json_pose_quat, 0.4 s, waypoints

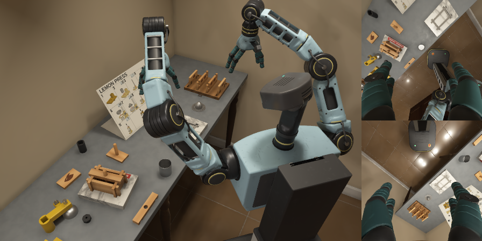R 412 -10 485, 0 0 -100, 0 100 0, 112, tips 19 -66 131, 19 66 131, -19 66 131, -19 -66 131. L 362 351 490, 0 0 -100, 0 -100 0, 112, tips 19 66 131, 19 -66 131, -19 -66 131, -19 66 131. Base. Camera -512 490 1113, 72 -18 -67, -26 -97 -1
{"right": {"position": [0.412, -0.010, 0.485], "rotation": [0.001, -0.001, -1.000, 0.001], "gripper": 0.112, "thumb": [0.019, -0.066, 0.131], "index": [0.019, 0.066, 0.131], "middle": [-0.019, 0.066, 0.131], "ring": [-0.019, -0.066, 0.131]}, "left": {"position": [0.362, 0.351, 0.490], "rotation": [0.002, 1.000, 0.001, -0.001], "gripper": 0.112, "thumb": [0.019, 0.066, 0.131], "index": [0.019, -0.066, 0.131], "middle": [-0.019, -0.066, 0.131], "ring": [-0.019, 0.066, 0.131]}, "base": [0.000, 0.000, 0.000]}

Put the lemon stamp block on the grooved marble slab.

{"right": {"position": [0.412, -0.010, 0.486], "rotation": [0.000, -0.001, -1.000, 0.000]}, "left": {"position": [0.362, 0.350, 0.491], "rotation": [0.001, 1.000, 0.001, 0.000]}, "base": [0.054, 0.070, -0.028]}
